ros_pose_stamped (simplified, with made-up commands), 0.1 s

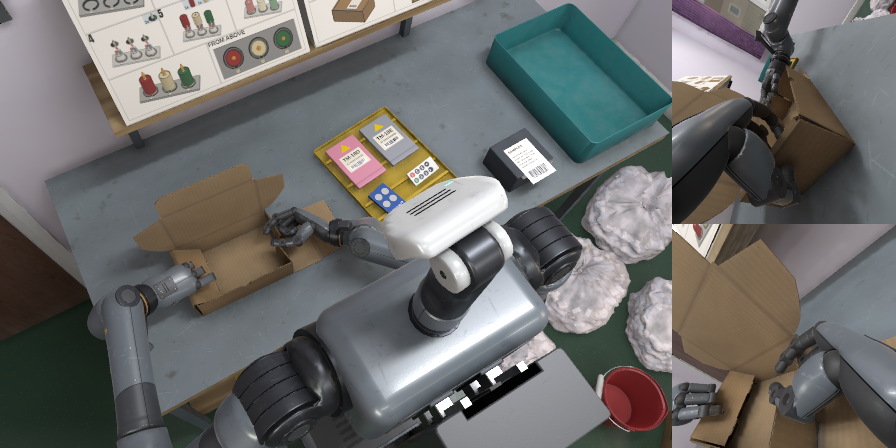R 451 69 66, 3 99 -16, 99 -4 -9, 6, tips 22 32 118, 25 64 123, 6 45 63, -14 43 56. L 447 270 52, 38 -29 -88, 5 95 -30, 21, tips 17 -22 107, 26 -70 109, 6 -48 73, -13 -41 62. Base. Camera -56 227 1189, 37 -24 -90, -50 -87 3
right_pose: {position: {x: 0.4507, y: 0.0691, z: 0.0659}, orientation: {x: -0.571, y: -0.507, z: -0.441, w: 0.472}}
right_gripper: {position: 0.0062}
right_thumb: {thumb_x: 0.0216, thumb_y: 0.0319, thumb_z: 0.1184}
right_index: {index_x: 0.0251, index_y: 0.0643, index_z: 0.1229}
right_middle: {middle_x: 0.0056, middle_y: 0.0450, middle_z: 0.0631}
right_ring: {ring_x: -0.0136, ring_y: 0.0432, ring_z: 0.0561}
left_pose: {position: {x: 0.4467, y: 0.2704, z: 0.0522}, orientation: {x: -0.007, y: 0.969, z: -0.152, w: 0.195}}
left_gripper: {position: 0.0209}
left_thumb: {thumb_x: 0.0173, thumb_y: -0.0216, thumb_z: 0.1073}
left_index: {index_x: 0.0261, index_y: -0.0704, index_z: 0.1086}
left_middle: {middle_x: 0.0056, middle_y: -0.0476, middle_z: 0.0726}
left_ring: {ring_x: -0.0133, ring_y: -0.0409, ring_z: 0.0624}
base: {forward: 0.0000, left: 0.0000, turn_left: 0.000}

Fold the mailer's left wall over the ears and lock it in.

right_pose: {position: {x: 0.4492, y: 0.0694, z: 0.0588}, orientation: {x: -0.573, y: -0.505, z: -0.437, w: 0.475}}
right_gripper: {position: 0.0096}
right_thumb: {thumb_x: 0.0182, thumb_y: 0.0291, thumb_z: 0.1190}
right_index: {index_x: 0.0251, index_y: 0.0657, index_z: 0.1231}
right_middle: {middle_x: 0.0056, middle_y: 0.0450, middle_z: 0.0630}
right_ring: {ring_x: -0.0134, ring_y: 0.0428, ring_z: 0.0565}
left_pose: {position: {x: 0.4474, y: 0.2641, z: 0.0475}, orientation: {x: 0.006, y: 0.976, z: -0.078, w: 0.203}}
left_gripper: {position: 0.0237}
left_thumb: {thumb_x: 0.0172, thumb_y: -0.0202, thumb_z: 0.1073}
left_index: {index_x: 0.0262, index_y: -0.0724, index_z: 0.1087}
left_middle: {middle_x: 0.0056, middle_y: -0.0473, middle_z: 0.0739}
left_ring: {ring_x: -0.0133, ring_y: -0.0409, ring_z: 0.0634}
